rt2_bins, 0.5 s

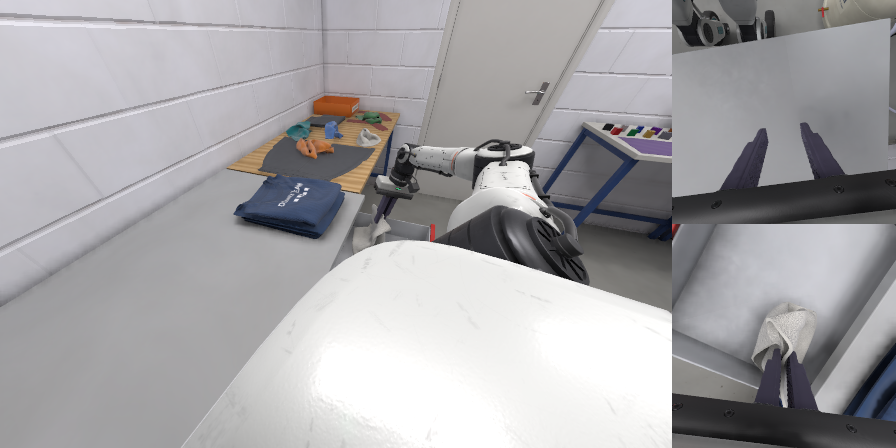R 271 -725 810, 21 13 -97, 82 52 25, 9. L 399 286 969, 0 0 -100, -14 99 0, 50. Base. Head -62 40. Camera 110 -75 1337, 36 -68 -64, -88 -47 0

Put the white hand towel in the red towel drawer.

0 95 125 100 130 125 101 244 128 128 128 128 128 128 156 128 128 128 128 128
